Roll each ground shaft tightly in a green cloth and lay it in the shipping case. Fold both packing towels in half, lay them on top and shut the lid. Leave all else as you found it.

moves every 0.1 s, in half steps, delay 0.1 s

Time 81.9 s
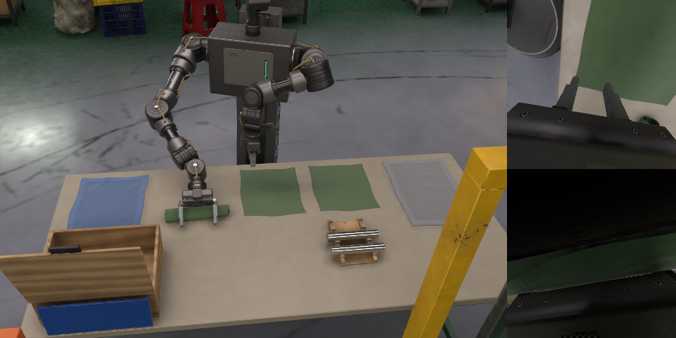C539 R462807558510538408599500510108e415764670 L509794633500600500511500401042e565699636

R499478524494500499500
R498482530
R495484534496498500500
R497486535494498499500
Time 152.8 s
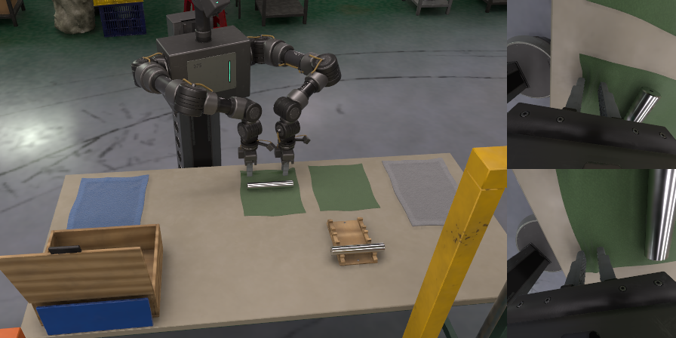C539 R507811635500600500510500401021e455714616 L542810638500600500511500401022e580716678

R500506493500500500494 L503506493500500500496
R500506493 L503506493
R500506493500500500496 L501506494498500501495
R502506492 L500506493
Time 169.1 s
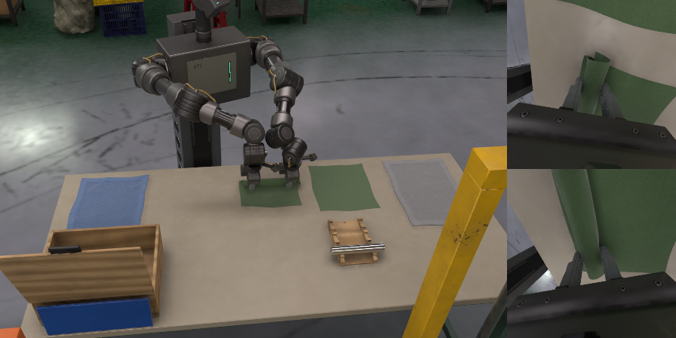C539 R509807615497595532510532406031e455718616 L544807619496595532510532406031e540719658

R498498501
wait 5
R498496501
hold
R498496504 L498496504
R499496506 L497494507
R499496510 L498494511
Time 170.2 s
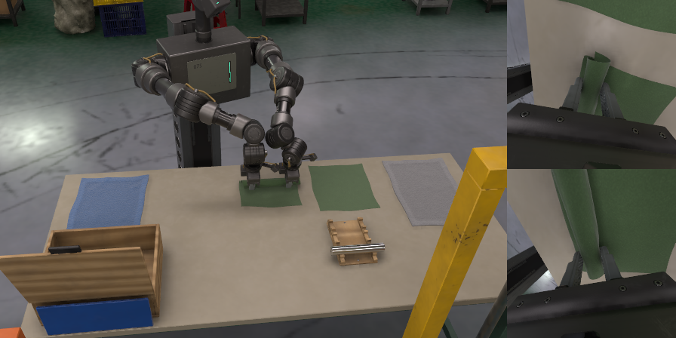C539 R509808615497595532509532406031e455718615 L544807619496595532510532406031e540719658

R499496513 L498494515
R498496515 L497496518
R497496518 L498496520
R497496521 L497496521
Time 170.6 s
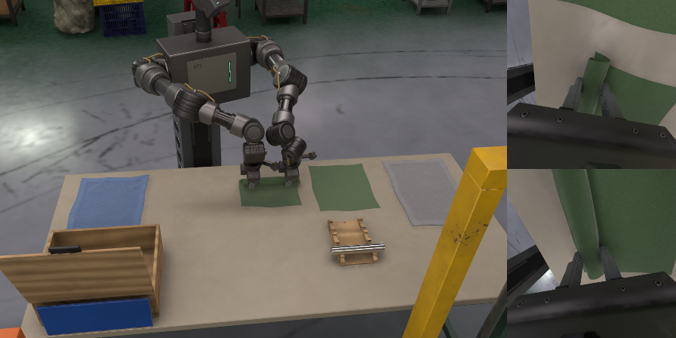C539 R508808617497595532510532406031e454718615 L544807621497595532510532406031e544717659

R497496521 L497496521
R497494521 L498496523502500499500
R497496521 L498496523
R496496519 L497494521
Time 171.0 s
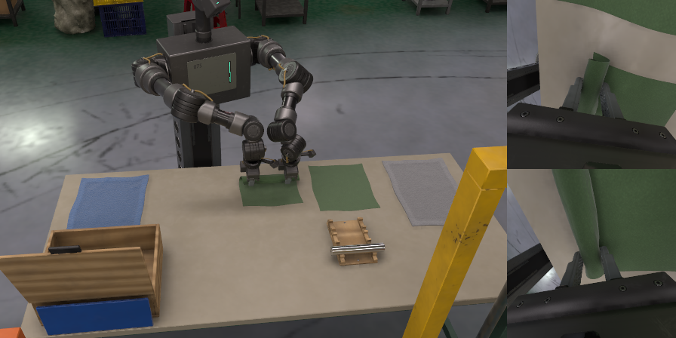C539 R508807621497595532509532406031e453718614 L544807625497595532510533406031e549715661

R497496518 L497494518
R498496515 L498496515
R498496511 L498496511
L498496508
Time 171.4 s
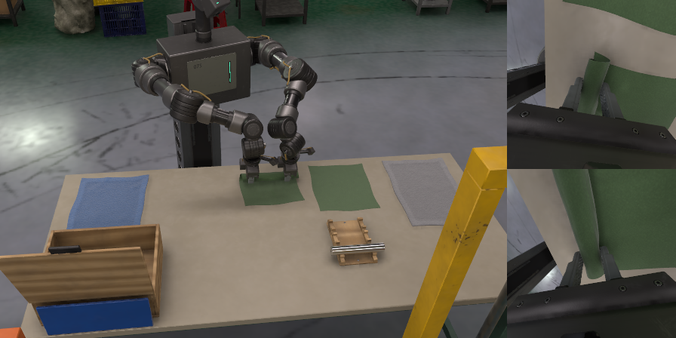C539 R508807625497595532509532406031e452718613 L543807628497594533510533406031e553714662

R499496503
hold
hold
hold
hold
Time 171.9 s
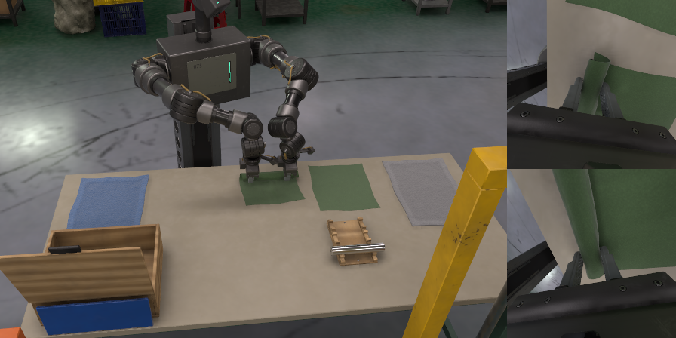C539 R508807625497595532510533406031e452718613 L543807629497594533510533406031e554713663

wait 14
L498498501
R498498501
hold
R498500501 L500498500
hold
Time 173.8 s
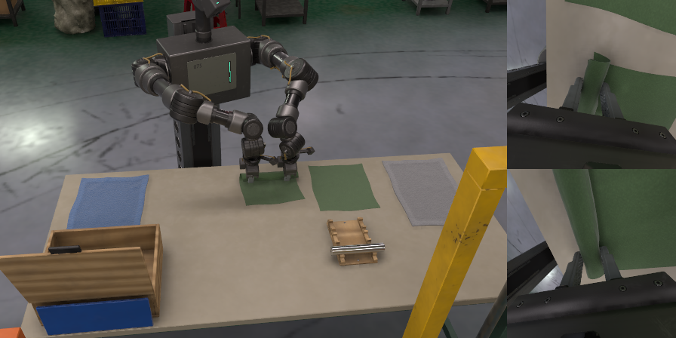C539 R507808625497595532509533406031e452718613 L543808629497594533510533406031e554714663

R500500500 L499498503
L499498503
hold
R500496500 L500496500
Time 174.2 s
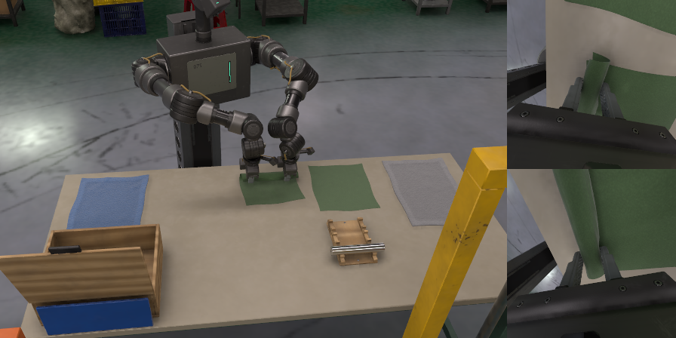C539 R508808625497595532510533406031e452718613 L543808629497594533510533406031e554714663

hold
hold
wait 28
R498500501500500500510 L498498501500500500510
R498500501500500500504 L499498503500500500504
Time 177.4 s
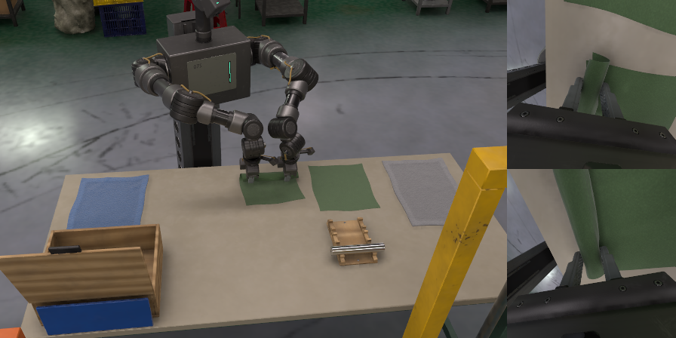C539 R508808625497595532509533406031e452718613 L543808629497594533510533406031e554714663

R498500501 L499500503
hold
hold
hold
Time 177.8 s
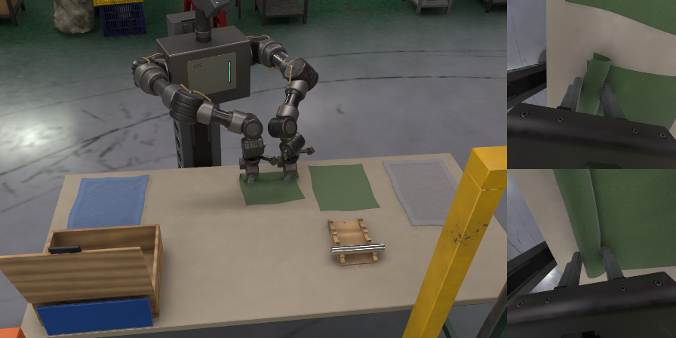C539 R507808626497595532510532406035e452718613 L543808630497594533510533406035e554714663

hold
hold
R500500500500500500505 L500500500500500500505
hold
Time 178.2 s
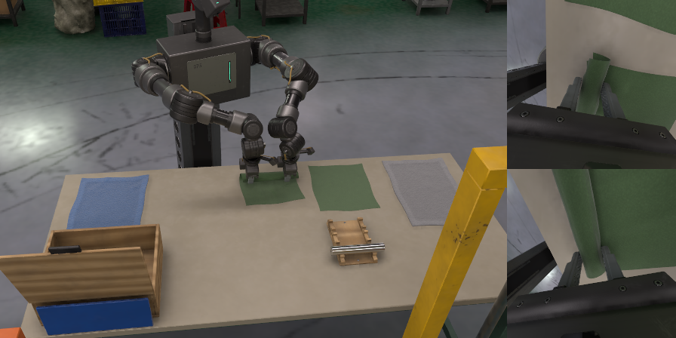C539 R507808626497595532509533406035e452718613 L543808629497594533510533406035e554714663

hold
hold
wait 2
L500500500
R500496500 L501492497500500500503
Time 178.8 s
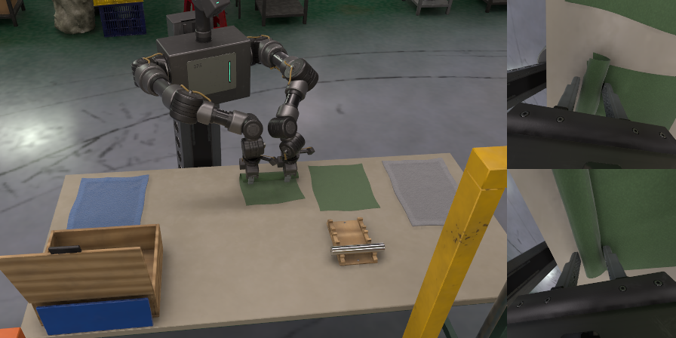C539 R507808626497595532509533406040e452718613 L543808629497594533510533406039e554714663

R501492497500500500503 L500482493500500500504
R501486497 L500466488
R500482496 L500454486
R500474493 L502452480494506499500
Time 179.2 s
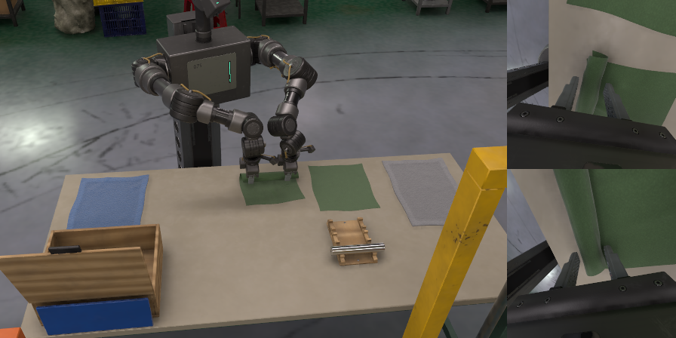C539 R508806625497595532509533406043e452718613 L543803628497594533510533406044e553712663

R501470490 L500460478490514499505
R499466487 L502472480483520499500
R495464484498500501500 L503480479478526500500
R486468483493500500503 L503486479474528500500
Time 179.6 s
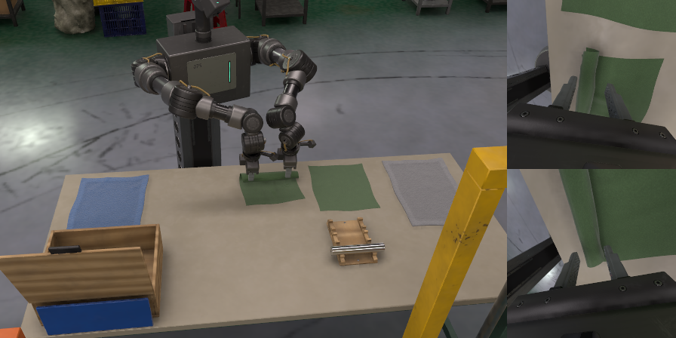C539 R507800623497595532510533406043e451714614 L543796624500597525500525403049e552706664

R480472480490500499504 L500486478474530500505
R472478478487500499500 L498486478474530500500
R468480476487500499505 L497486476474530500500
R468484476487500499500 L497488476476528499500
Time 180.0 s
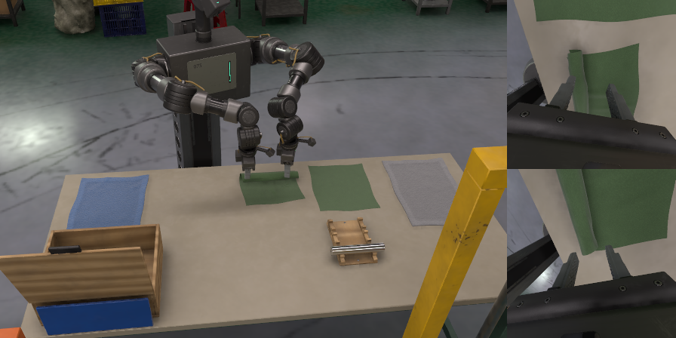C539 R503795619497597525510525404048e447709612 L544794619504600507480507402054e559700669

R469484477487500499500 L498486478476528499505
R469484477487500499500 L496488479476530499500
R467484478487500499500 L495488482474530500505
R469484477487500499503 L495488482477530498500e523484521
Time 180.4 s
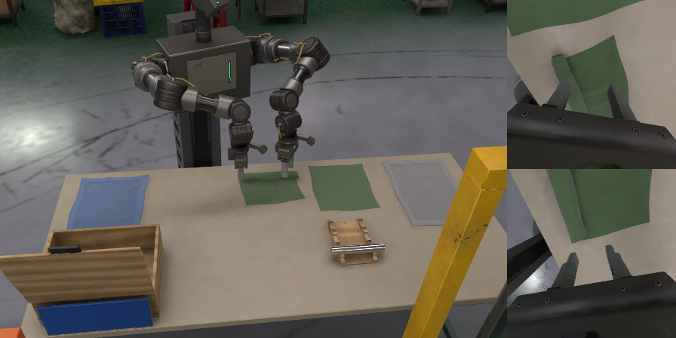C539 R497792614499599517510517402048e440705610 L543791615504599489460491409064e564697673

R468484476486500500500 L496490483480530494506e512482516
R469486474486500500500 L498492485481530489500
R468486473487500499500e473476498 L497494488483530485506
R472486471488500500500 L497492488484530482500
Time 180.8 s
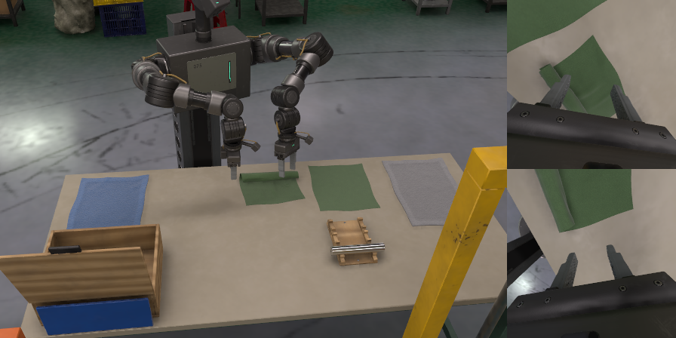C539 R491789609499600507510507401051e433701608 L542789611505596474442482421075e567694676

R473488470488500500500 L494492487484530482506
R474490467490500499500 L495494489482530483500e505498504
R476494466490500499500 L497494488482530483506e512510504
R479496464490500499500 L495494489484528482500e512510504
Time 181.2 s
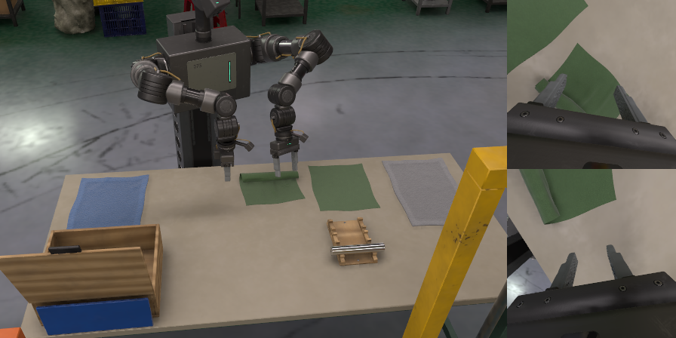C539 R485787603500600500510500400051e428697608 L542788609510592461424482437087e567692677

R481496462490500499500 L492494488484530482506e507504503
R480494461490500499500 L492494488484530482500e504498502
R478494462490500499500 L492494488484530482506e505498504
R481494462490500499500 L492494488484530482500e508500505
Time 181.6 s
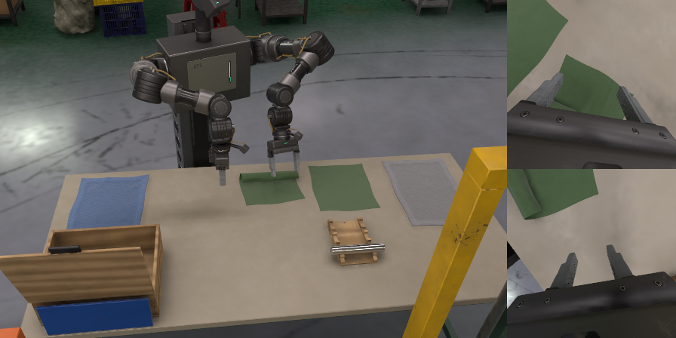C539 R481786595500600493510493401051e424696607 L540787606512585449411486456099e569693677

R481496462490500499500 L494494490483530485506e516510506
R482496464490500499500 L494496490485528484500e519512507
R484496468492500498500 L493496493486526485503
R486496474493500500500 L493494493487522487500
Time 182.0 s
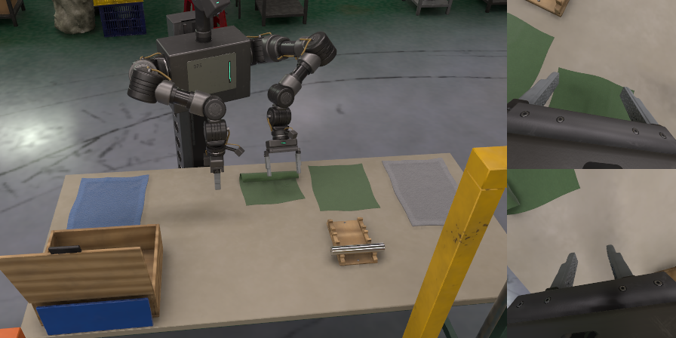C539 R477785588501599486510486401051e420695607 L539786604510578438403494476109e571694678

R487496475494500499500 L494496494488518489500e519514507
R491498482494500499500 L495498496493514493500e515514505
R495498489 L498498497495510496500
R497500495 L498498497498506497500
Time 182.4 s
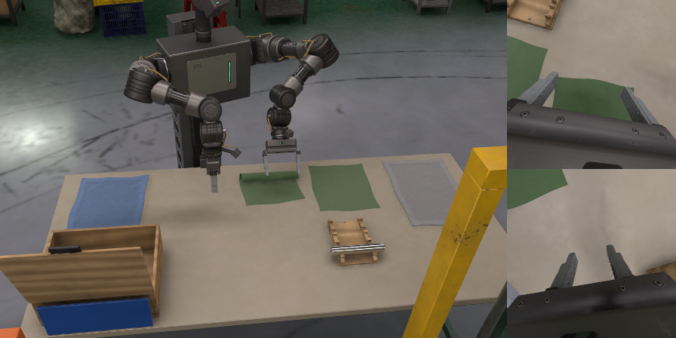C539 R475785583502598483510483402051e418695606 L538785603507573432401499488108e574697679

L499500498499502498500
hold
hold
L501498502
hold
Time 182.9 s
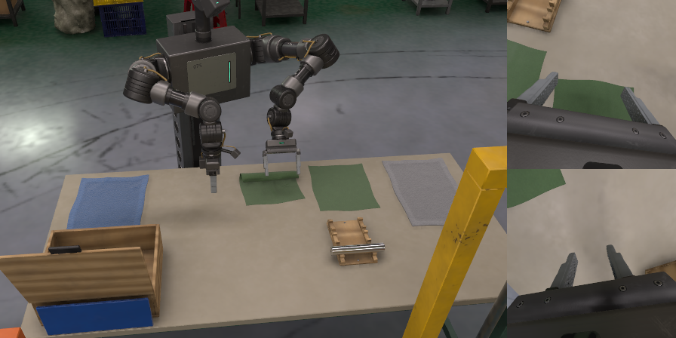C539 R475785583502598483510483402051e417695606 L538785603507572431401500490108e574697680

hold
R502500499
hold
hold
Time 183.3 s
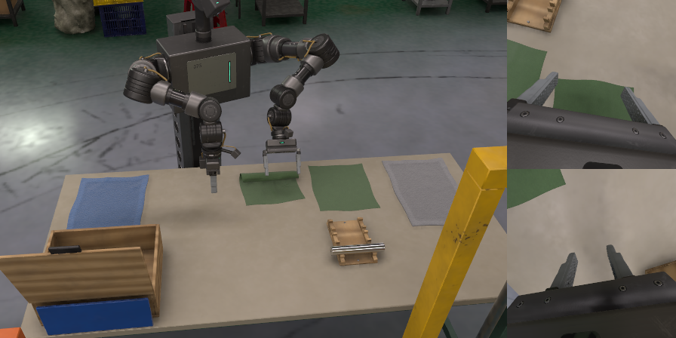C539 R475785583502598483510483402051e417695606 L538785603507572431401500490108e574697680

hold
B496500500
B485500500
B470500500
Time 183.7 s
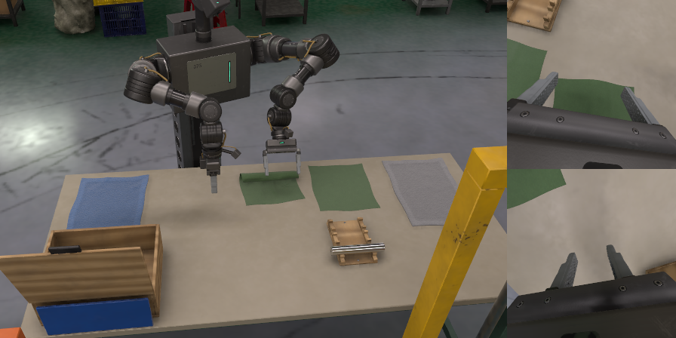C539 R475785583502599483510483402051e417695607 L538785604507572431401500490108e574697680

B460500499
L495492510 B461500498
B472500498
hold
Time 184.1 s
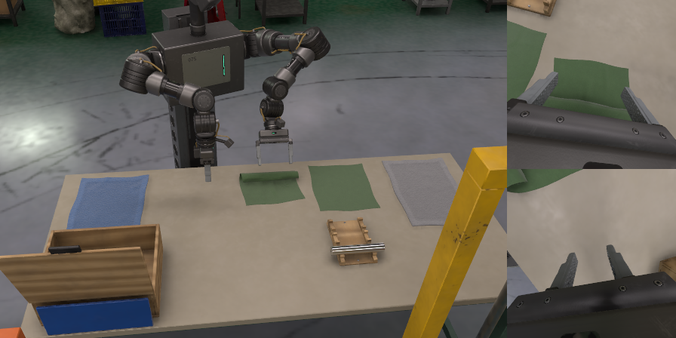C539 R468784599502598482510482402051e411695620 L530784619507572431401500490108e568697694

hold
hold
hold
hold
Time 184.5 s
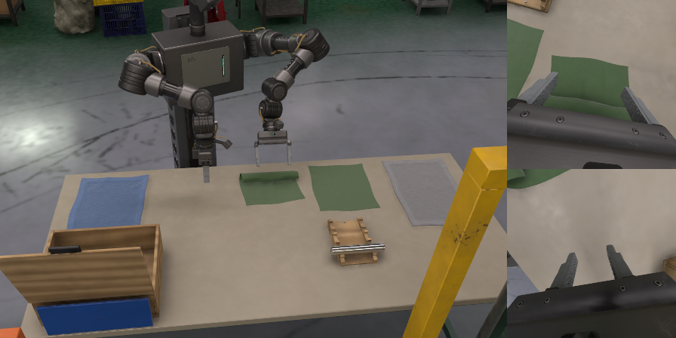C539 R467786598502599483510483402051e409695622 L530786618507573431400500490108e566697695

hold
hold
hold
R500500500
